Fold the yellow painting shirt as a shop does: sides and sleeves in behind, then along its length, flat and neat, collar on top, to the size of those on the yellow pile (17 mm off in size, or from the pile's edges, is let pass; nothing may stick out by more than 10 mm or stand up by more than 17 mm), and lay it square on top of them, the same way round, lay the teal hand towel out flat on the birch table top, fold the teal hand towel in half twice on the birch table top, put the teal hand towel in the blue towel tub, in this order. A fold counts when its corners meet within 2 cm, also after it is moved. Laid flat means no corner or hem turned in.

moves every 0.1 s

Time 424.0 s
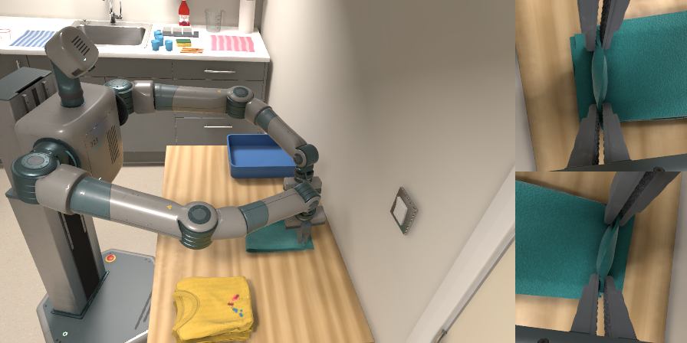C537 R559748481514596525598483511008e473680425 L558748505505599484401503486006e494665573

hold
L499499499
hold
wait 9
R499499501 L500499502
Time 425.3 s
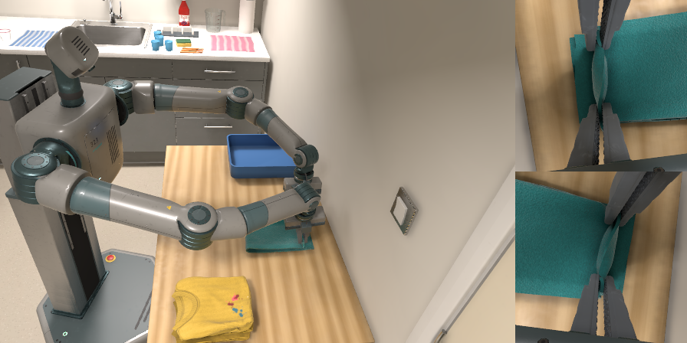C537 R559748480514596525598483511008e473680425 L558748505505599484401503486006e494665573

R500499502 L500499503500500501500
R501499503500500501500 L501499503500500502500
R501498502 L501499503500500503503
R501498501 L501498502
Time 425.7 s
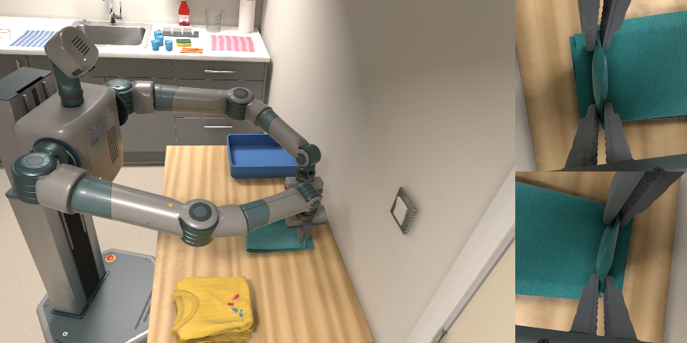C537 R560748481513596525598484511008e474679428 L559748506502599484401500487009e494666572

R500498500499500500508 L501498501500500501507
R500498500 L500497500
R499497500500500500511 L500497500500500500511
R500497500 L501496500
